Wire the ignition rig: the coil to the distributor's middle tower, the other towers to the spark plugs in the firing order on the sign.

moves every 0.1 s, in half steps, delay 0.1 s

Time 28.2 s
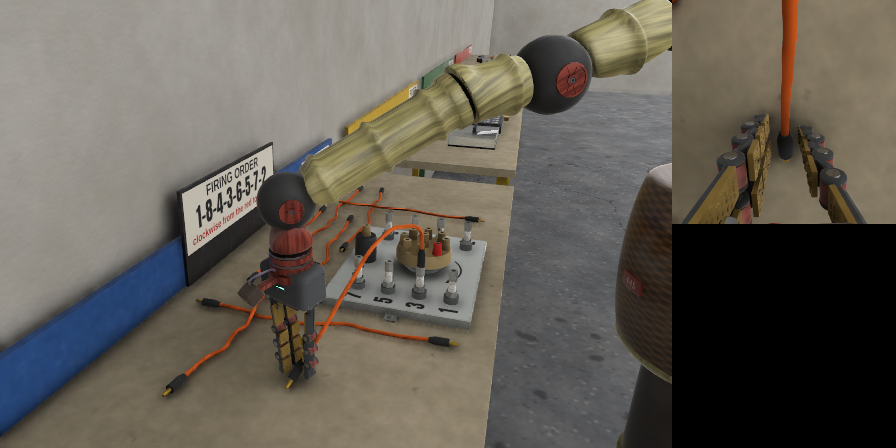C522 R489637440504600506576500435027e582526457

hold
hold
hold
hold
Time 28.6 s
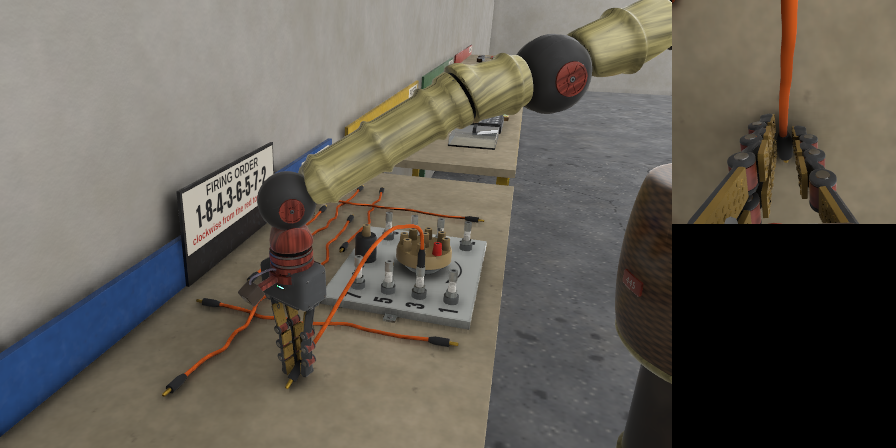C522 R489637441504600505576500435014e582526457

hold
hold
hold
hold
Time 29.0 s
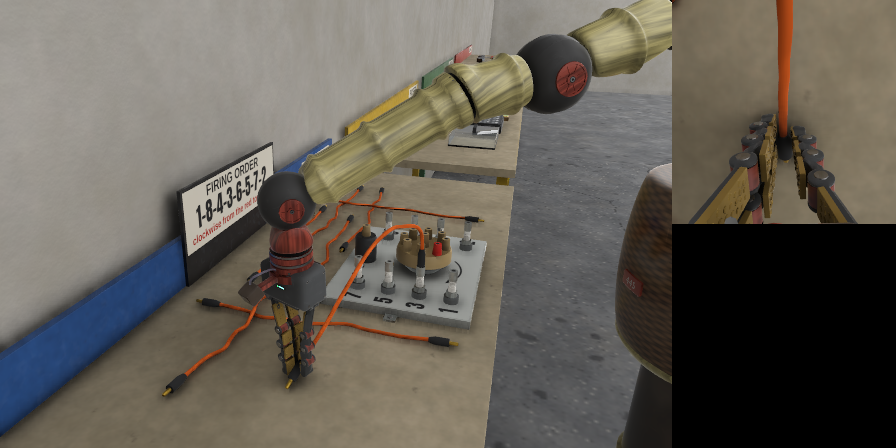C522 R489637441504600505576500435013e582526457

hold
hold
hold
R505470503
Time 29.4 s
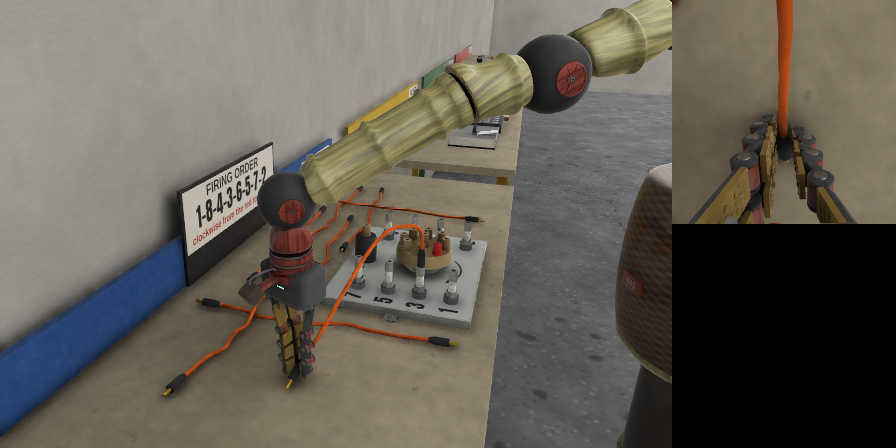C522 R489637441504600505576500435013e582526457

R509446504500498500500
R524418509500490500500
R550416516502478498500
R576432524501462496500
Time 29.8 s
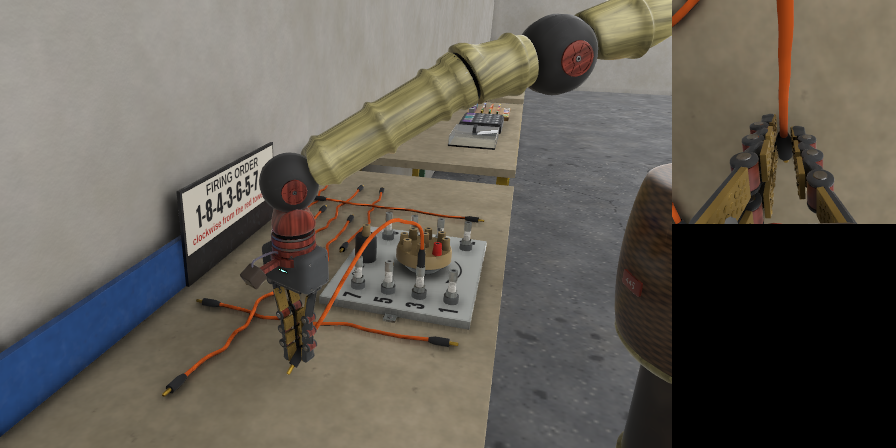C522 R491628441504600506578500437013e584517458

R600458531501450494500
R613478535500444492500
R615478536501440494500
R618480538503438493500
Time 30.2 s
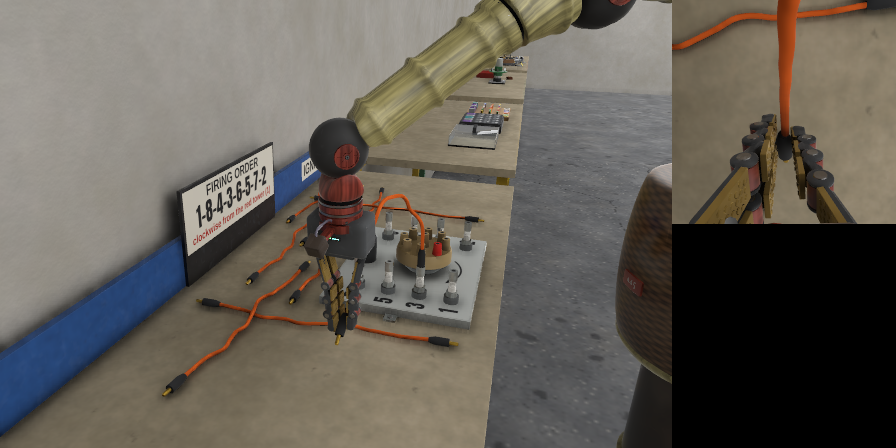C522 R510618446504600507594499466012e596495460

R618478538502438491500
R616478538500438492500
R612478539500438492500
R607478546499438494500
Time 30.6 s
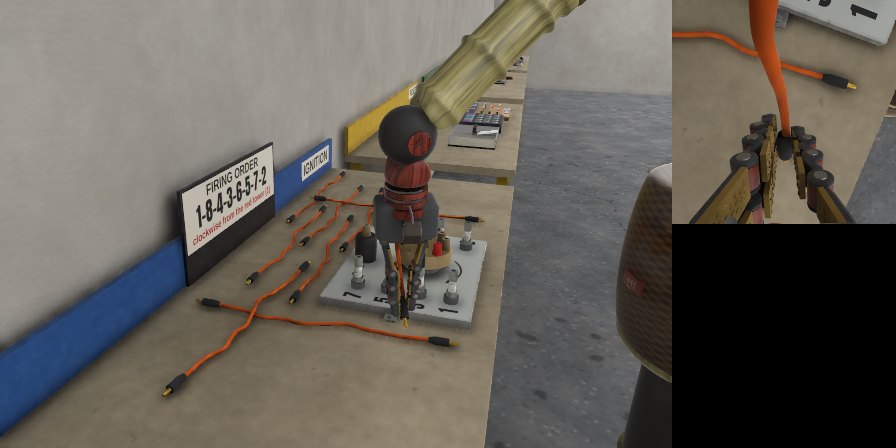C522 R534615453503599510599496510013e611479464

R596478554499438496500
R584478565495438497500
R572478573493438497500
R557480580492438500500
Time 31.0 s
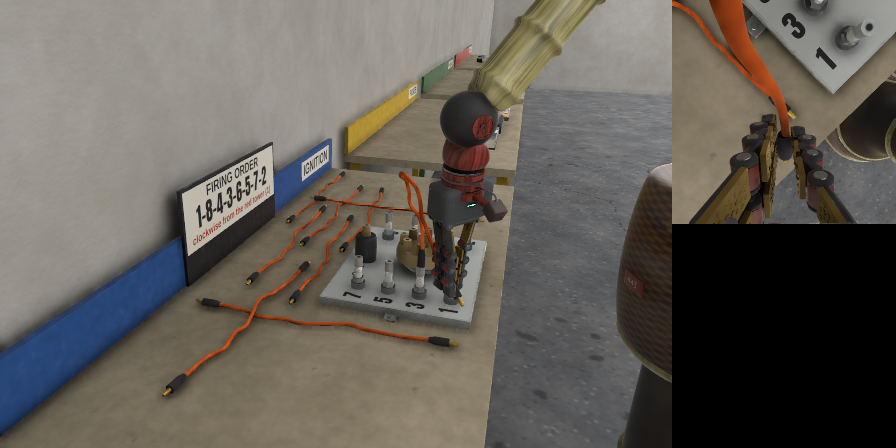C522 R556610465500600509582495557013e629465472

R544480585490438500500
R533480591488440500500
R523480595488440502500
R519480596486440503500
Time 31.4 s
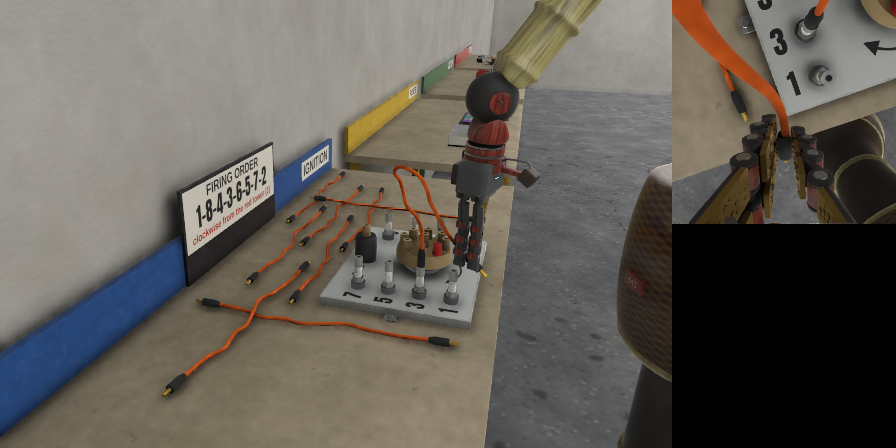C522 R564607481497600501554501584013e635460480

R517482596486438503500
R516482599487438507500
R514482601488440511500
R511482606487442519500
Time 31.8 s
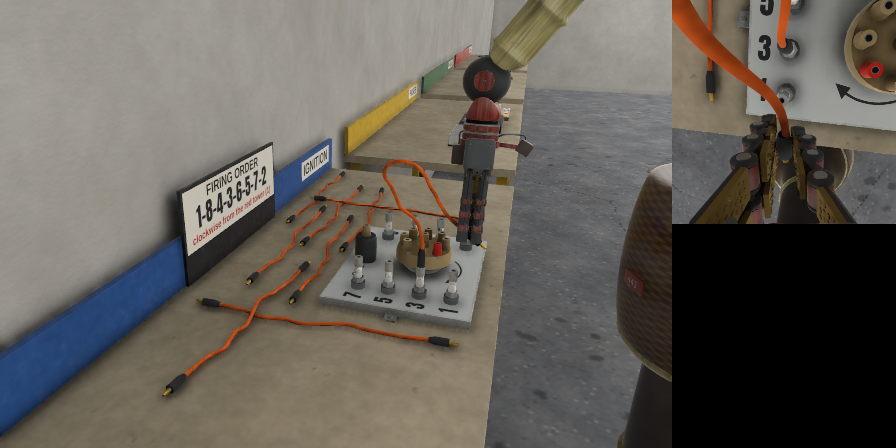C522 R568604503495599487508513599013e640458494

R505484609489446529500
R500488604489456539500
R496488595491466545500
R491492586490474553500
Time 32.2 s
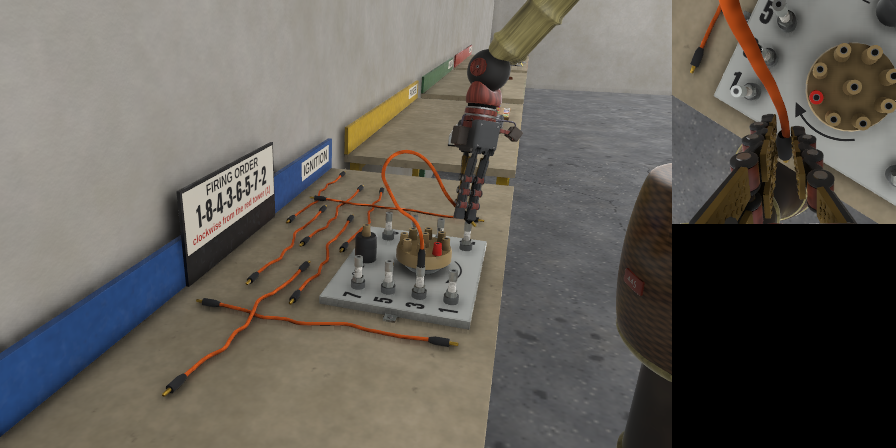C522 R569601523483596476474519595013e644460503

R487496576489482557500
R484500571489488559500
R478502565490490561500
R458510545491492557500
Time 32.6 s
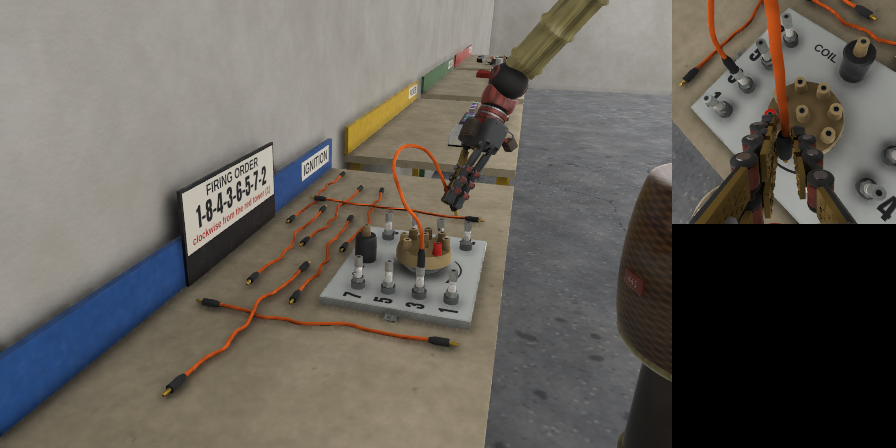C522 R566601542448577463453510588013e651475516

R431522520492494551500
R418528490494496534500
R424528466497498517500
R438520457
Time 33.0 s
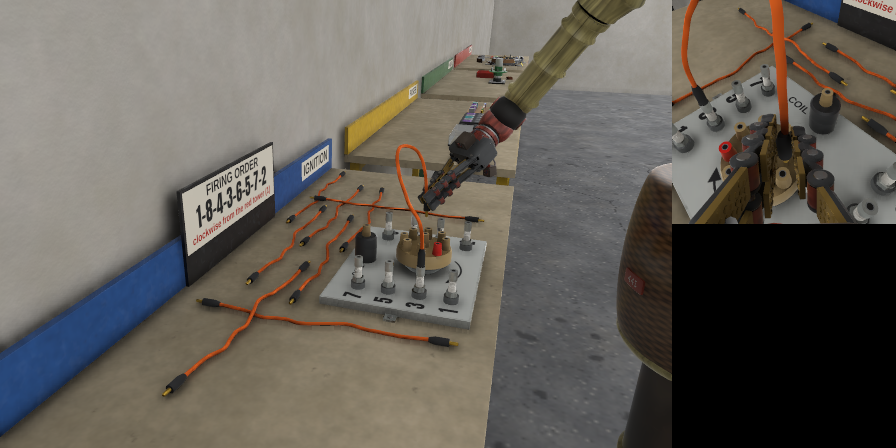C522 R554605547431558457448501585013e647488522

R458514462
R478506474
hold
R501498496500500500500
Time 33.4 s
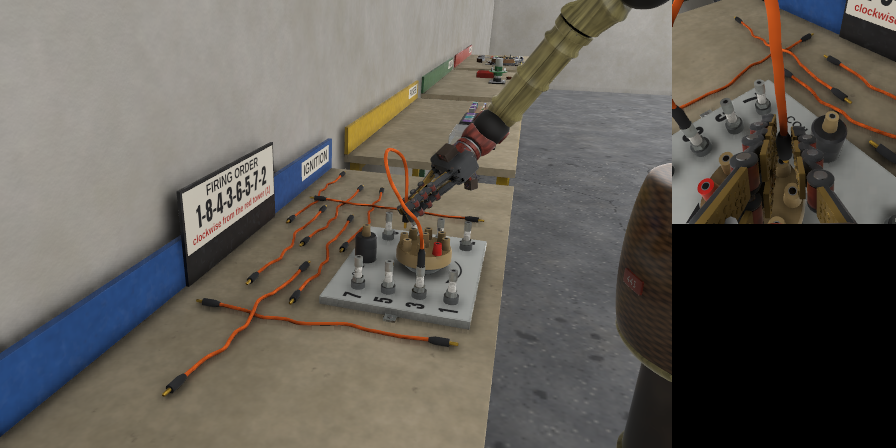C522 R544608541429556457448499585013e642492521

hold
R501498496
hold
hold
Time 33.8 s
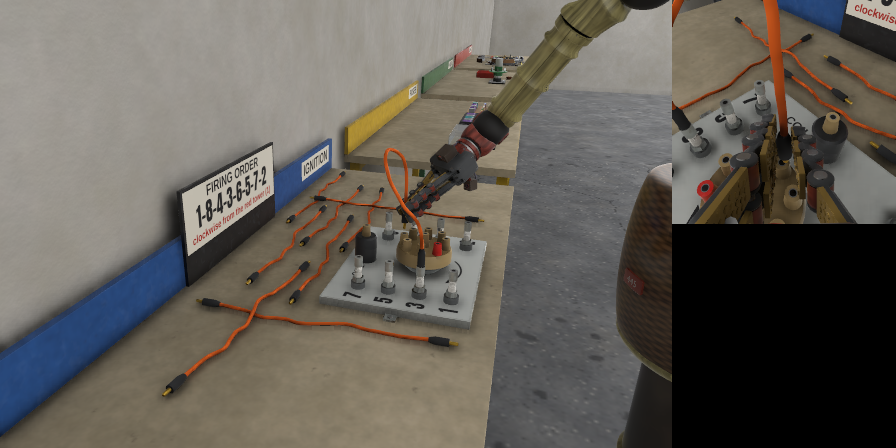C522 R544609541429556457448499585013e642492521

R500498492
R500498490
hold
hold
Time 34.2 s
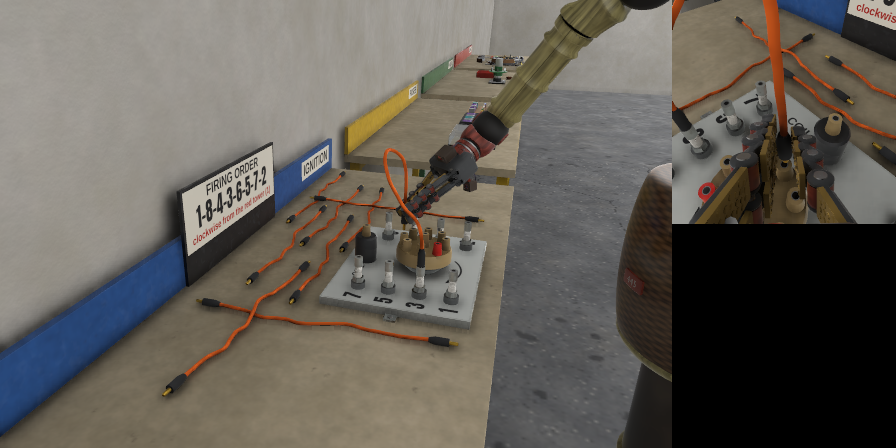C522 R543609539429556457448499585013e642492520

hold
R502500500500500498500
R504506499499500496500
R504510497
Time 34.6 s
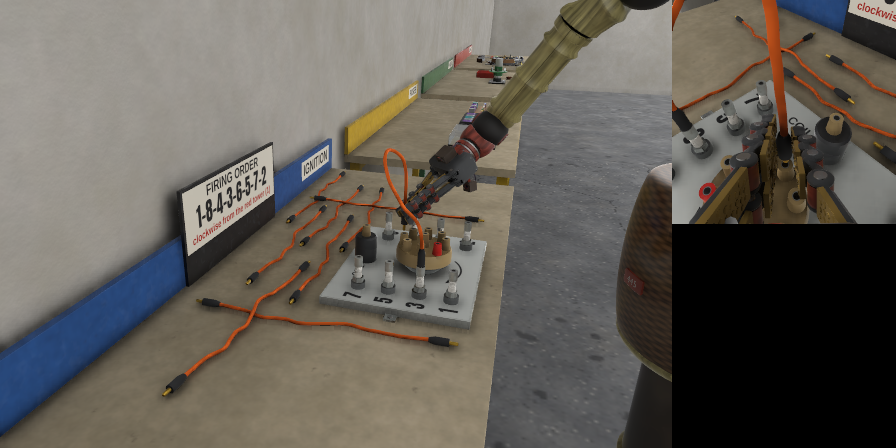C522 R543610539430557456447501585013e641492521

R502510498
R502508498
R502508498
R502506498
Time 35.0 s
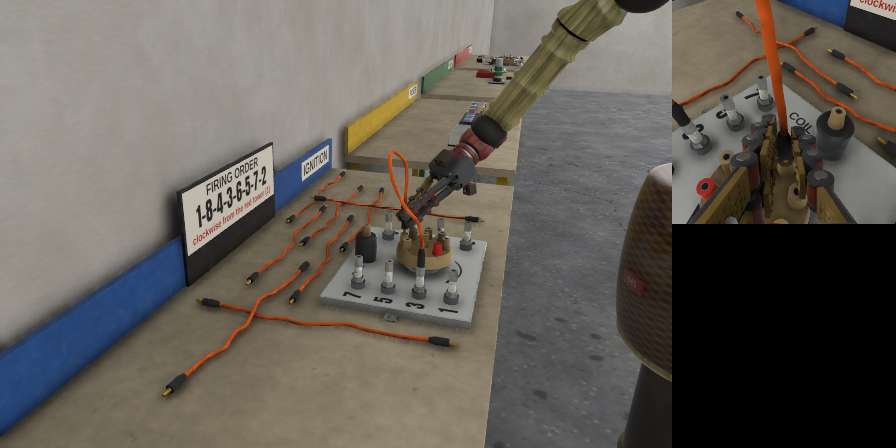C522 R543612539430557456447501585013e641494522

hold
Re474484524
R502504498
hold
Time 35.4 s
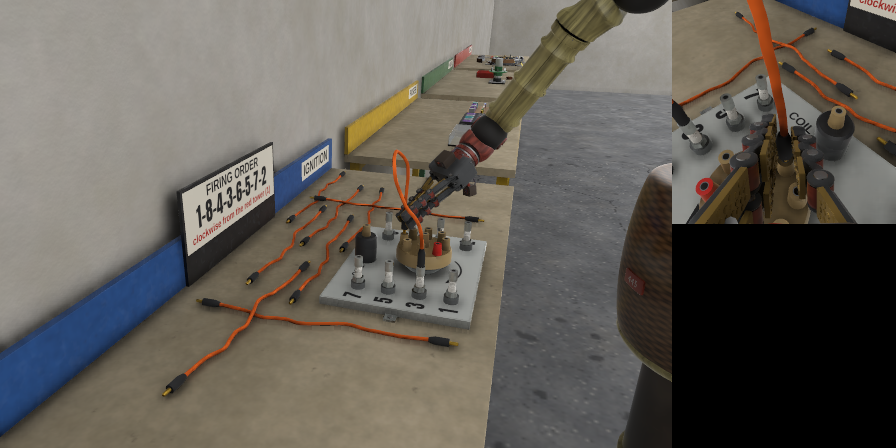C522 R544612539430557456447501585013e640494522

R502506498
R501516496
R499526496
R499526496
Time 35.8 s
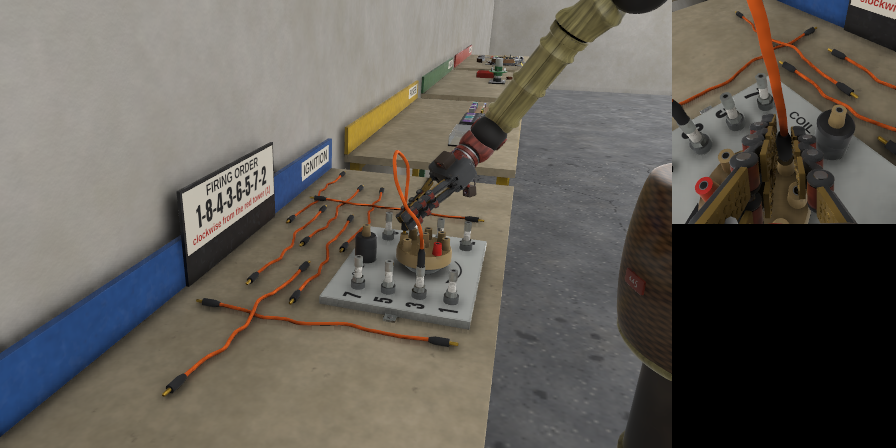C522 R544613539430557456447501585013e639494523

R499520496502502500500
R499520496502502500500
R499522496
R499524496
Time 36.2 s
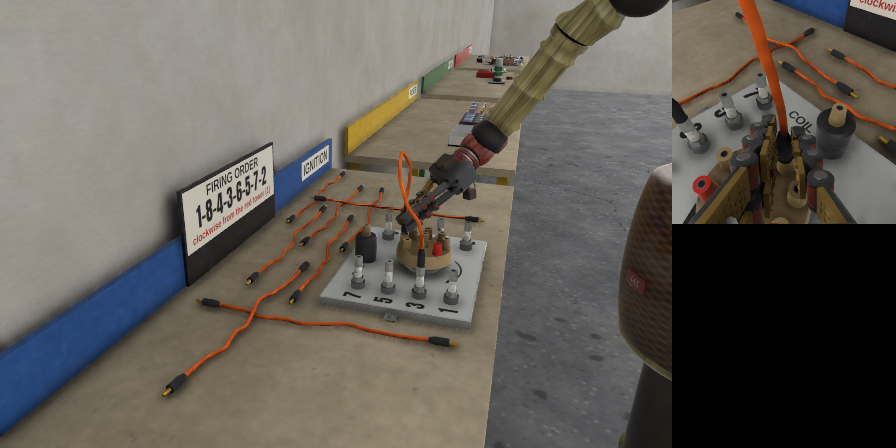C522 R544614539429555456447501585013e639495523

hold
R499526496
R499526494
R499528494
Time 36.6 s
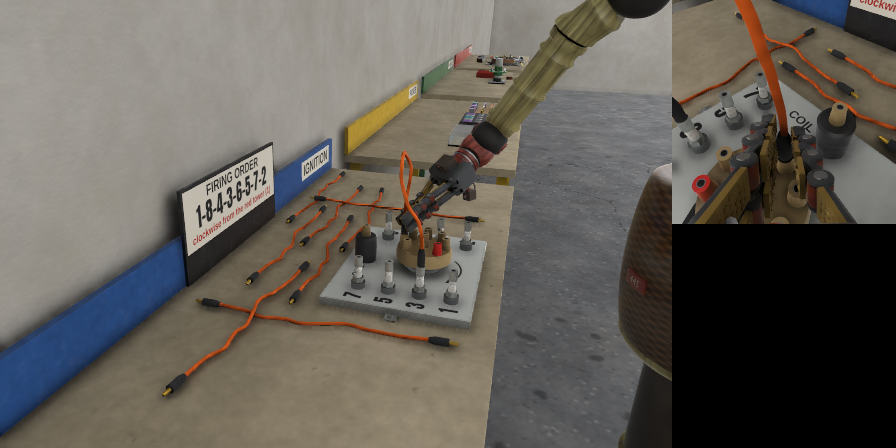C522 R544614539429555456447501585013e639496524

hold
R497528496
R497528496
hold
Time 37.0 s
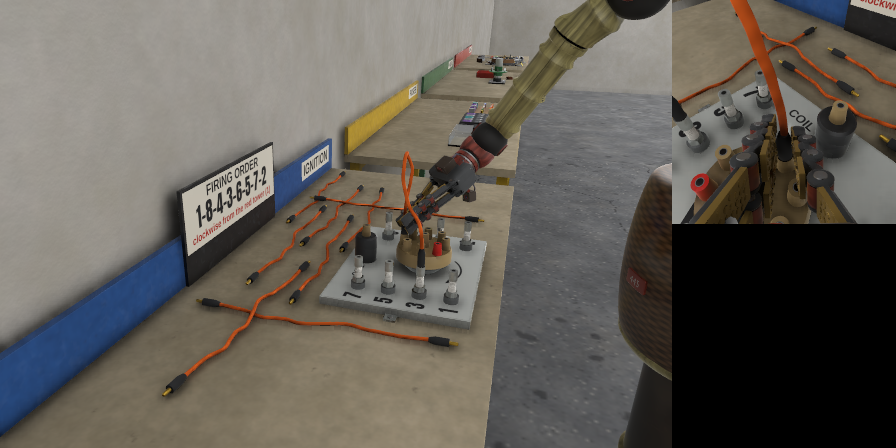C522 R544615539429555456447501585013e638497524

R499524494
R499510496
R501496496
R502494498
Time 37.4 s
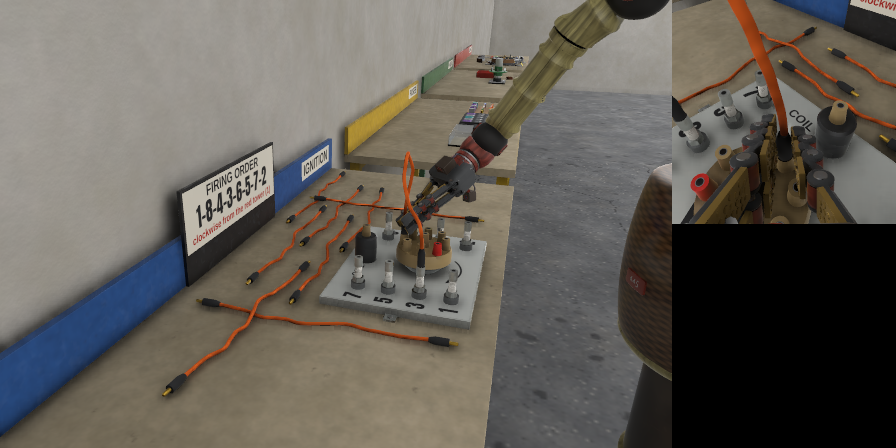C522 R544615539429555456447501585013e639496524

hold
R502494498
hold
R502494498502500500514
hold
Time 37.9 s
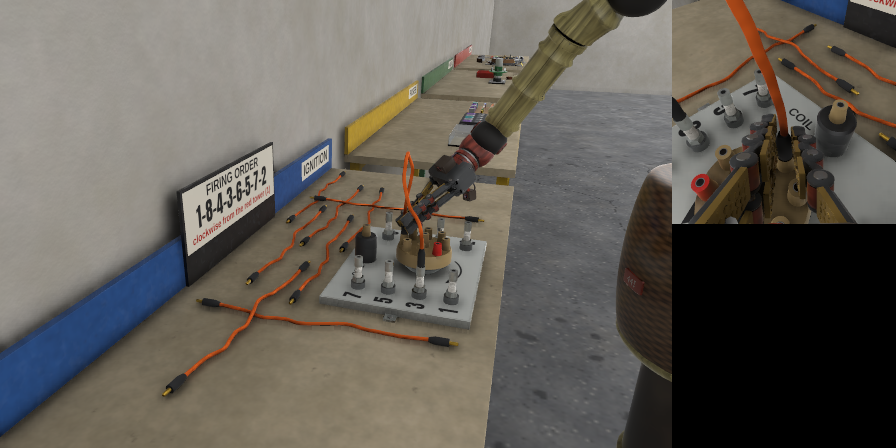C522 R544615539430556456448501585013e639495523

hold
hold
hold
hold
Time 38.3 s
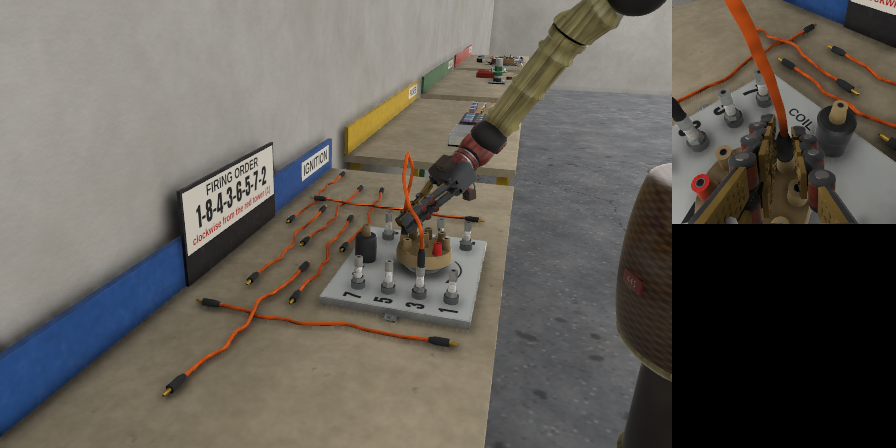C522 R543614539430557457448501585017e639495523

R504498497
hold
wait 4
R504496499
hold
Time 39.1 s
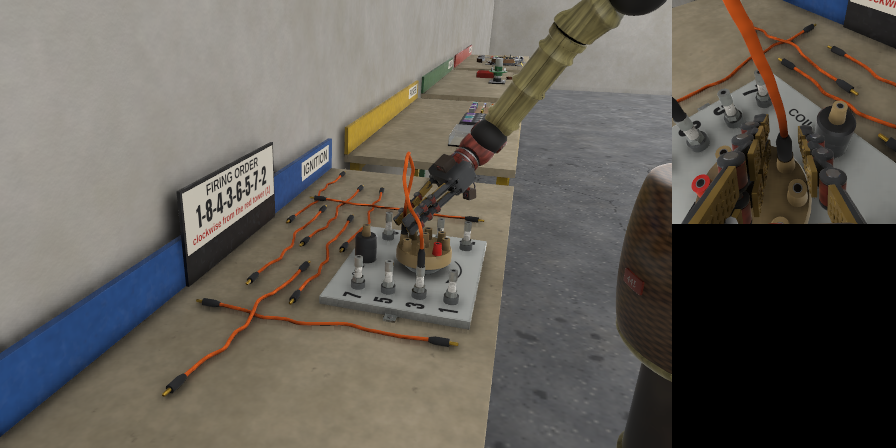C522 R544614539430557457448501585027e639494523

hold
R502498500
hold
R506496501
R520488510
